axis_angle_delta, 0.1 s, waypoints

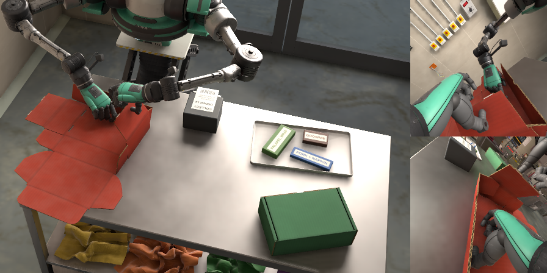R 465 -38 2, 1 1 -100, 41 91 2, 33, tips 15 14 109, 15 81 111, 6 44 75, -10 40 66, -21 39 59. L 523 60 139, -1 -37 -93, 6 93 -37, 33, tips 16 -14 109, 15 -80 110, 6 -44 74, -10 -40 66, -22 -39 59. Base. Camera 1796 602 1474, -67 -14 -73, -25 97 5

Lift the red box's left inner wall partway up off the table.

right position: -0.1 0.0 -1.3; rotation: -0.24 0.88 -0.41 0.8; gripper: 3.3; thumb: 0.4 0.1 0.2; index: -0.1 0.1 0.2; middle: 0.0 -0.1 0.0; ring: 0.0 0.0 0.1; little: 0.0 0.0 0.0
left position: 0.3 0.8 2.0; rotation: -1.00 -0.01 0.00 0.7; gripper: 3.3; thumb: 0.0 0.0 0.0; index: 0.0 0.0 0.0; middle: 0.0 0.0 0.0; ring: 0.0 0.0 0.0; little: 0.0 0.0 0.0
base: 0.0 0.0 0.0
